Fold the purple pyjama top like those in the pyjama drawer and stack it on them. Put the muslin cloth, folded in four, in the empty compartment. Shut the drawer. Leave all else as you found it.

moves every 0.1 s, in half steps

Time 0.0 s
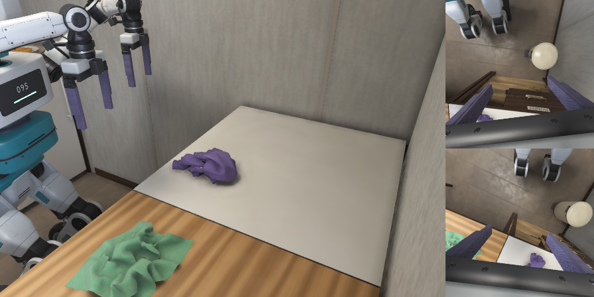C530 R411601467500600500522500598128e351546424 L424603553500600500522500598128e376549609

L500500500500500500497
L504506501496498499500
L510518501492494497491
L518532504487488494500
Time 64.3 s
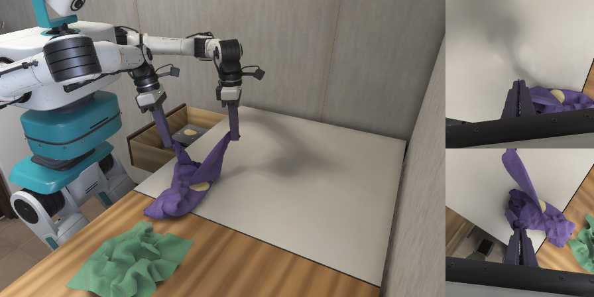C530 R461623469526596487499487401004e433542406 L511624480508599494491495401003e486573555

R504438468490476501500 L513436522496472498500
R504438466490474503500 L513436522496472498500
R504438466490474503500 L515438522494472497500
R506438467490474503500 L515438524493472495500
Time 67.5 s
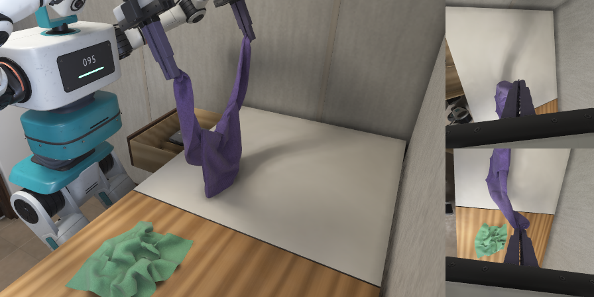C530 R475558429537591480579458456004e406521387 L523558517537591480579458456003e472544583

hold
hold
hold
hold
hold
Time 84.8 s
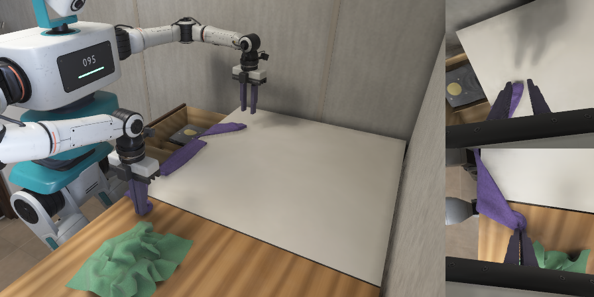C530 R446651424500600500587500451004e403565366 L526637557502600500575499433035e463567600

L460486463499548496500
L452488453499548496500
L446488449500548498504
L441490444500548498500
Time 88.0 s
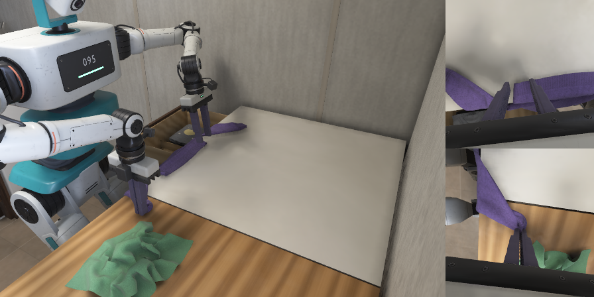C530 R446652424500600500587500451004e403565366 L484646517515599492452500412046e466570596

L498506502
L496512503
L493518505
L491522507
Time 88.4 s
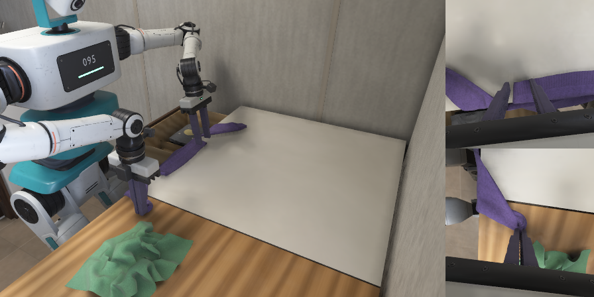C530 R446652424500600500587500451004e403565366 L483649518515599492452500412046e466571597

L491522507
L491522507
L493518505
L496514503
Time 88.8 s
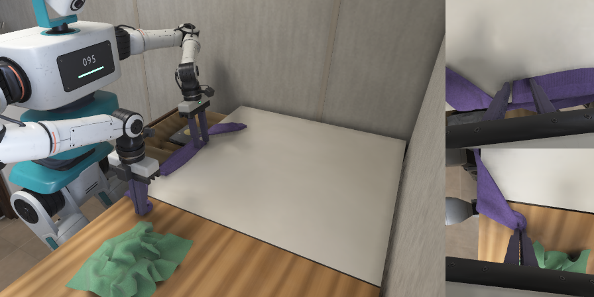C530 R446652424500600500587500451004e403565366 L482652519515599491452500412046e465572598

hold
L498508504500500500500
hold
L498508504502500500500
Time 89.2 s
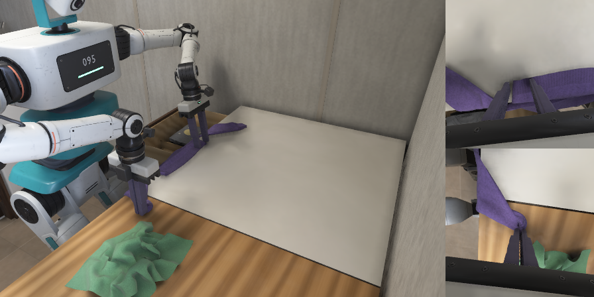C530 R446652424500600500587500451004e403565366 L482652519515598490452499412046e464572599

hold
hold
L498508504502500500493
hold
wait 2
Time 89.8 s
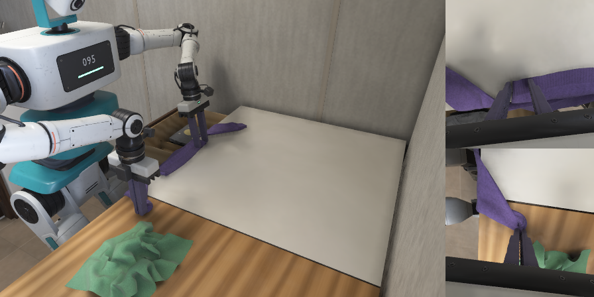C530 R446652424500600500587500451004e403565366 L481652519516598490452499412039e464572599

L499508504504500501494
hold
L499510504502500500497
hold
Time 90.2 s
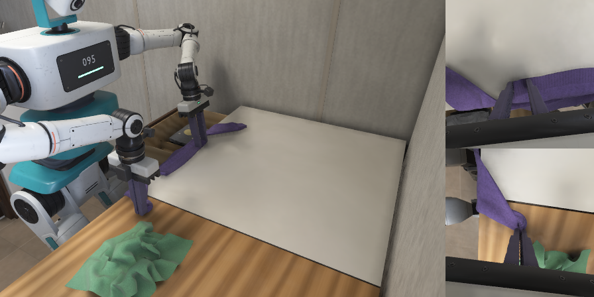C530 R446652424500600500587500451004e403565366 L481652519515598490452499412031e464572599

L499508504502500500495
hold
L501510504504500501494
hold
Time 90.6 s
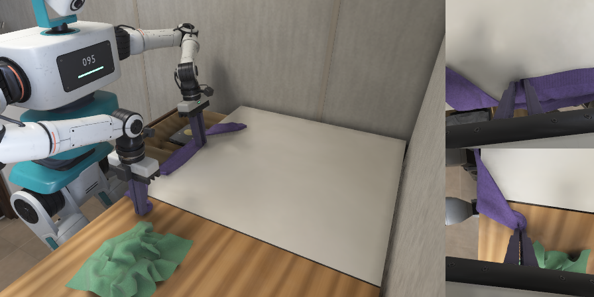C530 R446652424500600500587500451004e403565366 L481652519515598491452499412020e464572599

L501508504502500500497
hold
L501510504502500498495
hold
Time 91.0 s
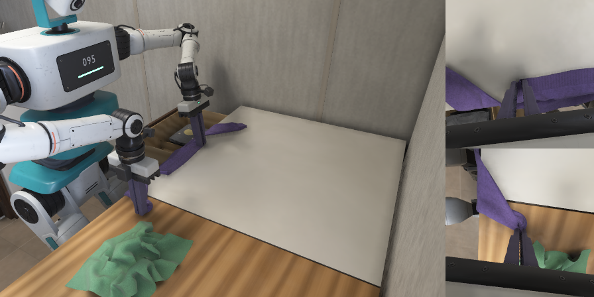C530 R446652424500600500587500451004e403565366 L481652519515598491452499412013e464572599

L499510504502500500495
hold
L499510504502500500495
hold
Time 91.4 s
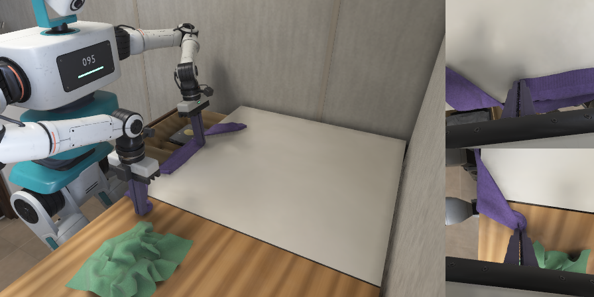C530 R446652424500600500587500451004e403565366 L481652519516598491452499412003e464572599

hold
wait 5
L508508501
L515506496
L526502489502500500500e519492478
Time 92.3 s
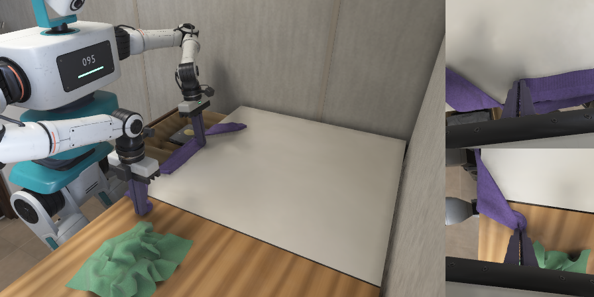C530 R446652424500600500587500451004e403565366 L482652518515598491452499413003e465572598

L532500484502500500500e521496477
L537500483502500500500e521498475
L535500482
L535500482
